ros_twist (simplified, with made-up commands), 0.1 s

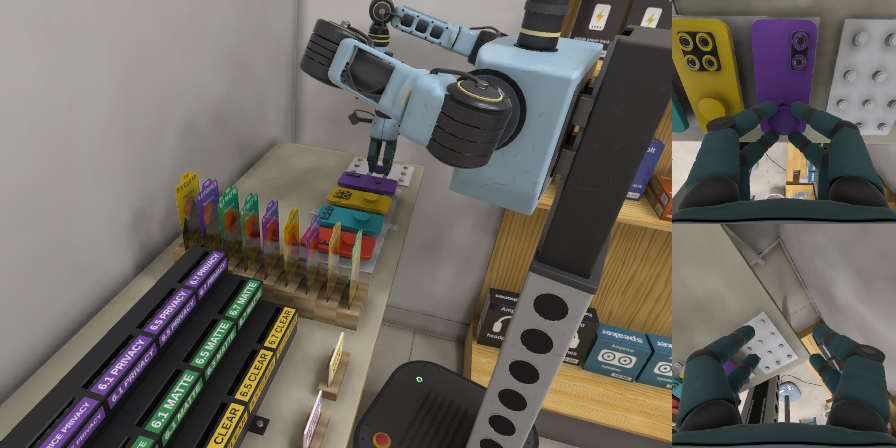R 511 -340 186, 0 0 -100, -27 -96 0, 59, tips 18 -38 131, 19 38 131, -19 38 131, -19 -37 131. L 358 -127 81, 0 1 -100, 29 -96 -1, 13, tips 18 14 130, 19 -15 131, -19 -13 131, -19 13 131. Base. Camera -91 840 568, 43 -73 -53, -84 -54 7

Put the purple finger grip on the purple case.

right_twist: {linear: {x: 0.000, y: 0.003, z: 0.001}, angular: {x: 0.00, y: 0.00, z: 0.00}}
right_gripper: {position: 0.060}
right_thumb: {thumb_x: 0.000, thumb_y: 0.000, thumb_z: 0.000}
right_index: {index_x: 0.000, index_y: 0.000, index_z: 0.000}
right_middle: {middle_x: 0.000, middle_y: 0.000, middle_z: 0.000}
right_ring: {ring_x: 0.000, ring_y: 0.000, ring_z: 0.000}
left_twist: {linear: {x: 0.002, y: 0.003, z: -0.002}, angular: {x: 0.00, y: 0.00, z: 0.00}}
left_gripper: {position: 0.000}
left_thumb: {thumb_x: 0.000, thumb_y: 0.000, thumb_z: 0.000}
left_index: {index_x: 0.000, index_y: 0.000, index_z: 0.000}
left_middle: {middle_x: 0.000, middle_y: 0.000, middle_z: 0.000}
left_ring: {ring_x: 0.000, ring_y: 0.000, ring_z: 0.000}
cmd_vel: {linear: {x: 0.000, y: 0.000}, angular: {z: 0.00}}
